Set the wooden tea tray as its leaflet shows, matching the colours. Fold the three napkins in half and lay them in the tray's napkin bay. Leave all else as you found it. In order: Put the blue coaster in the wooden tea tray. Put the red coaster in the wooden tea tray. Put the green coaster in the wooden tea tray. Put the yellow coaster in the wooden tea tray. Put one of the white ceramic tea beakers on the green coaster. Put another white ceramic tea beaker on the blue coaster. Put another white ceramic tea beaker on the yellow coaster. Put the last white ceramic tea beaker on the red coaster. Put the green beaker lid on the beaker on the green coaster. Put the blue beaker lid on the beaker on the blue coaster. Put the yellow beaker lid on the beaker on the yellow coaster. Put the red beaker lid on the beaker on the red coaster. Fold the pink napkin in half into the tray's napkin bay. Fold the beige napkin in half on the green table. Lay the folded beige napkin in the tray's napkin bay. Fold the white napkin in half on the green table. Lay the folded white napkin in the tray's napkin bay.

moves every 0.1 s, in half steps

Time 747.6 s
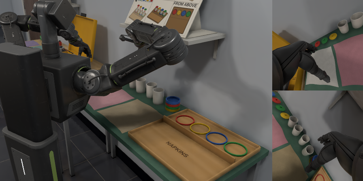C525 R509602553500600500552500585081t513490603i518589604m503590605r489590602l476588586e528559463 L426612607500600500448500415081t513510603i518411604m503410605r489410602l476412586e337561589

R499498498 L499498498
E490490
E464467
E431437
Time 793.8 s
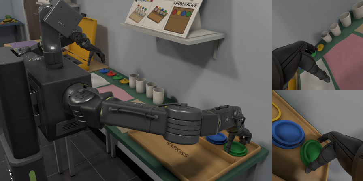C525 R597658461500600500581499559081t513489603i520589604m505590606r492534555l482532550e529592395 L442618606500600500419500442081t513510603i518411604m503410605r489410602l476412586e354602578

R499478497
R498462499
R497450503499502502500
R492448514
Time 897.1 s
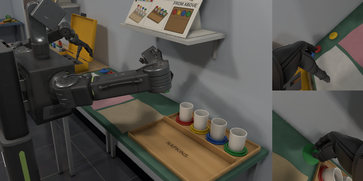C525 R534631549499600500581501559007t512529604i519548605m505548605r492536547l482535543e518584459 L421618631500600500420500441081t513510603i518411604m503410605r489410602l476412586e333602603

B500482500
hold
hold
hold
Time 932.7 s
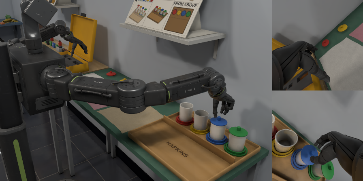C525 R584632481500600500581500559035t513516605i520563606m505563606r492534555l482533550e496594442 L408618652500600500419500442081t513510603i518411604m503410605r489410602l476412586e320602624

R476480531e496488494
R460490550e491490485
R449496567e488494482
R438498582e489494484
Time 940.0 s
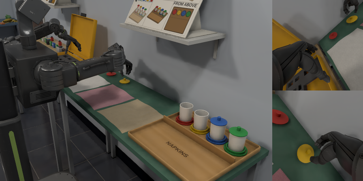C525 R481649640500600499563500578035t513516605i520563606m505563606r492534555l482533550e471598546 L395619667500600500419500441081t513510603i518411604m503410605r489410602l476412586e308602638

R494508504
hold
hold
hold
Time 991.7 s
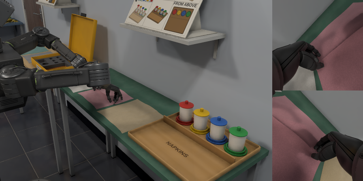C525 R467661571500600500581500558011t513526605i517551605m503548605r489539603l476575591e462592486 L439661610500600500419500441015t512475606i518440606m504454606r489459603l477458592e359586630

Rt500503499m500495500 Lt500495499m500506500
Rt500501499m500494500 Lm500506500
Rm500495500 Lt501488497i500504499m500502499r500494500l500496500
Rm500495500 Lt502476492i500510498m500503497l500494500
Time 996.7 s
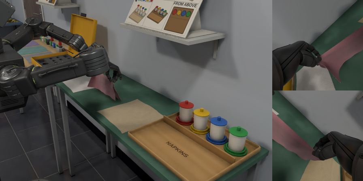C525 R467631571500600500581500559000t514533604i518545604m507542606r490539603l477571592e460578482 L440630611500600500419500441000t516456601i517447605m504465602r490457603l477455592e352572629

R499456497e489464500 L498454499
R498456499e487458501 L498456499
R498458499e488464501 L498458499
R498464499e491474500 L498464499
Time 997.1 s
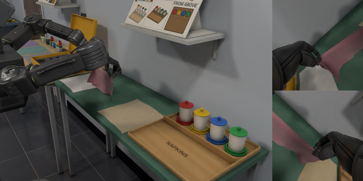C525 R467624571500600500581500559000t514533604i518545604m507542606r490539603l477571592e458572481 L440624611500600500419500441000t516456601i517447605m504465602r490457603l477455592e351569628

R499474497 L498474499
hold
hold
hold
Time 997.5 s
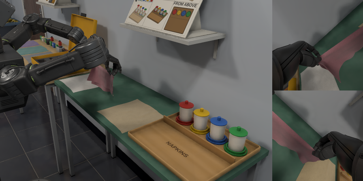C525 R467622571500600500581500559000t514533604i518545604m507542606r490539603l477571592e457570481 L440621611500600500419500441000t516456601i517447605m504465602r490457603l477455592e351568628

R498498499
hold
hold
hold
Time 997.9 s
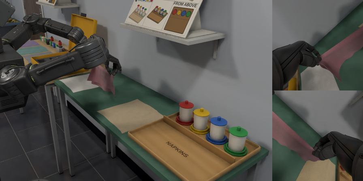C525 R467621571500600500581500559000t514533604i518545604m507542606r490539603l477571592e457570481 L440621611500600500419500441000t516456601i517447605m504465602r490457603l477455592e351568628

hold
hold
hold
hold
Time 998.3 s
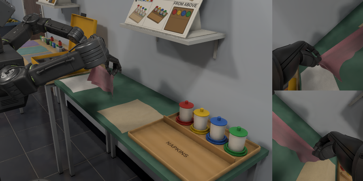C525 R467621571500600500581500559000t514533604i518545604m507542606r490539603l477571592e457570481 L440621611500600500419500441000t516456601i517447605m504465602r490457603l477455592e351568628

hold
hold
hold
hold
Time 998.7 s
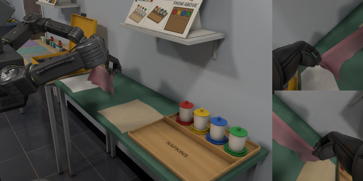C525 R467621571500600500581500559000t514533604i518545604m507542606r490539603l477571592e457570481 L440621611500600500419500441000t516456601i517447605m504465602r490457603l477455592e351568628

hold
hold
hold
hold
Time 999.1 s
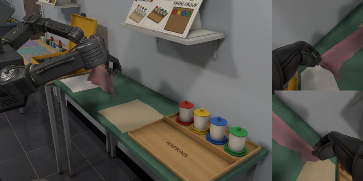C525 R467621571500600500581500559000t514533604i518545604m507542606r490539603l477571592e457570481 L440621611500600500419500441000t516456601i517447605m504465602r490457603l477455592e351568628

hold
L498498499500504500500
R498496499 L498496499500510500500
L498494499500516500500
R498494499 L501492498500520500500
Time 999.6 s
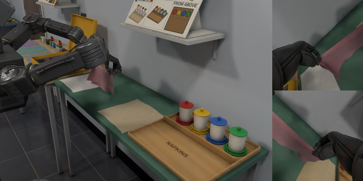C525 R467621571500600500581500559000t514533604i518545604m507542606r490539603l477571592e457570481 L440621611500600500417500445000t516456601i517447605m504465602r490457603l477455592e350568628

R498492499 L501492498500522500500
R500490500 L500490500500522500500
R500490500 L498490499501522498500
R500490500 L498490499501522498500e489502504
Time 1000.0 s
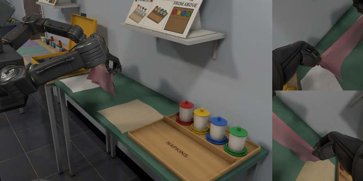C525 R467620571500600500581500559000t514533604i518545604m507542606r490539603l477571592e457569481 L440620611500600500411500455000t516456601i517447605m504465602r490457603l477455592e348569629

R500488500 L499492497500524500500e492502503
R501488498 L501490498500524500500
R501488498499500502500 L501490498500524500500
R498488499 L500490500500522500500
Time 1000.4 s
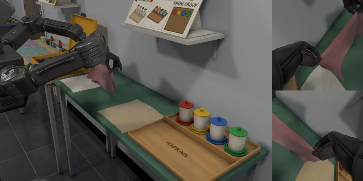C525 R468619571500600500581500559000t514533604i518545604m507542606r490539603l477571592e457569481 L440618611500600500406500467000t516456601i517446605m504465602r490457603l477455592e347569630

R498488499 L498490499500522500500
R498490499e494486504 L498492499500524500500
R498492499e492480503 L499492497501524498500
R500492500e491478500 L501490498499522497500
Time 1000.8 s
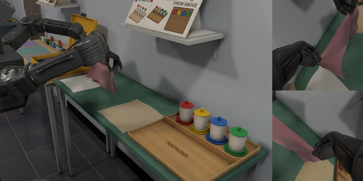C525 R468617571499600500581501559000t514533604i518545604m507542606r490539603l477571592e456567481 L440617611500600500402500481000t516455601i517446605m504465602r490457603l477455592e346571631

R498492499 L500490500501520498500
L500492500500516500500
hold
L499498497
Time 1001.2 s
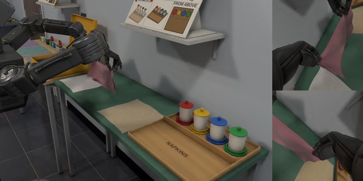C525 R468616571499600500581501559000t514533604i518545604m507542606r490539603l477571592e455565481 L441616611500600500401500489000t516455601i517446605m504465602r490457603l477455592e345572631

hold
R499498497
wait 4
B500496500
B500490500
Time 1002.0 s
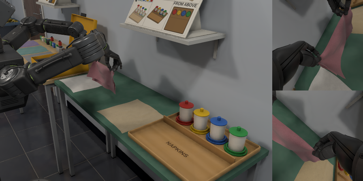C525 R468616571499600500581501559000t514533604i518545604m507542606r490539603l477571592e456565481 L441616611500600500401500490000t516455601i517446605m504465602r490457603l477455592e345572631

B500483500
B500475500
B500468500
B500462500
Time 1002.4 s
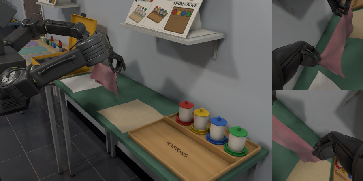C525 R474616563499600500581501559000t514533604i518545604m507542606r490539603l477571592e461565473 L447616602500600500401500490000t516455601i517446605m504465602r490457603l477455592e351572623

B501456500
B501450500
B500445500
B500441500
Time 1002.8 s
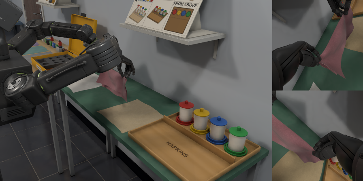C525 R484616549499600500581501559000t514533604i518545604m507542606r490539603l477571592e474565456 L457616588500600500401500490000t516455601i517446605m504465602r490457603l477455592e364572606

B501436500
B501433500
B500431500
B500429500
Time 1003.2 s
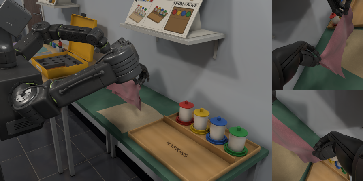C525 R503616523499600500581501559000t514533604i518545604m507542606r490539603l477571592e491565433 L476616562500600500401500490000t516455601i517446605m504465602r490457603l477455592e381572583

B500427500
B501427500
B501428500
B500429500
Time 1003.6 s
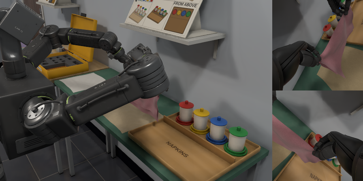C525 R522616497499600500581501559000t514533604i518545604m507542606r490539603l477571592e509565408 L495616537500600500401500490000t516455601i517446605m504465602r490457603l477455592e399572558

B500430500
B500433500
R498498499 B501436500
B501440500
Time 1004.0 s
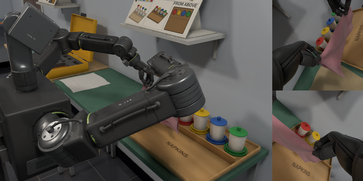C525 R537616476499600500581501559000t514533604i518545604m507542606r490539603l477571592e527565384 L510616516500600500401500490000t516455601i517446605m504465602r490457603l477455592e416572534

B500445500
B500450500
B500456500
B500462500
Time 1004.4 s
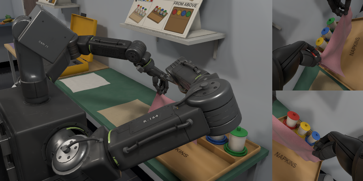C525 R551616458499600500581501559000t514533604i518545604m507542606r490539603l477571592e540565366 L524616497500600500401500490000t516455601i517446605m504465602r490457603l477455592e429572516

B500468500
B501475500
B500483500
B500490500
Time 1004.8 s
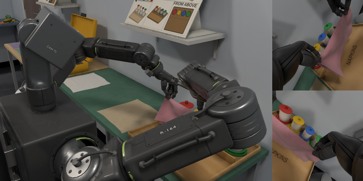C525 R559616447499600500581501559000t514533604i518545604m507542606r490539603l477571592e546565357 L532616487500600500401500490000t516455601i517446605m504465602r490457603l477455592e436572507

hold
hold
hold
hold
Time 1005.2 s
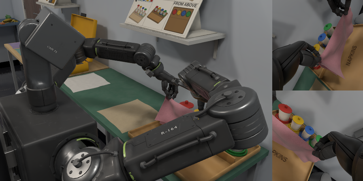C525 R559616447499600500581501559000t514533604i518545604m507542606r490539603l477571592e547565357 L532616486500600500401500490000t516455601i517446605m504465602r490457603l477455592e437572507

hold
hold
hold
hold
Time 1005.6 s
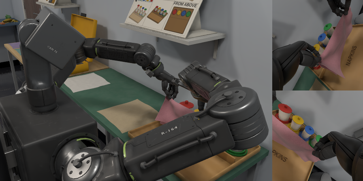C525 R559616446499600500581501559000t514533604i518545604m507542606r490539603l477571592e547565357 L532616486500600500401500490000t516455601i517446605m504465602r490457603l477455592e437572507

hold
hold
hold
hold
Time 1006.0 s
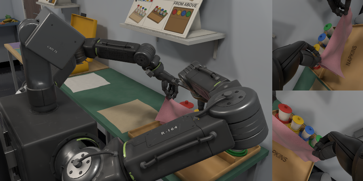C525 R559616447499600500581501559000t514533604i518545604m507542606r490539603l477571592e547565357 L532616486500600500401500490000t516455601i517446605m504465602r490457603l477455592e437572507

hold
hold
hold
hold
R492500494 L492500494
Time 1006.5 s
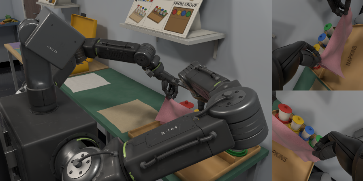C525 R559616447499600500581501559000t514533604i518545604m507542606r490539603l477571592e547565357 L532616486500600500401500490000t516455601i517446605m504465602r490457603l477455592e437572507

R485502489 L483502488
R479502484 L477502483
R475504482 L472504479
R474504480 L470504478
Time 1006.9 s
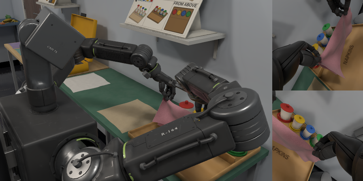C525 R557617445499600500581500559000t514533604i518545604m507542606r490539603l477571592e547565355 L529617484500600500401500490000t516455601i517446605m504465602r490457603l477455592e435572507

R472504479 L470504478
R472504479e496490489 L470504478
R472504479e493486490 L469504477
R471504481e491480491 L469504477
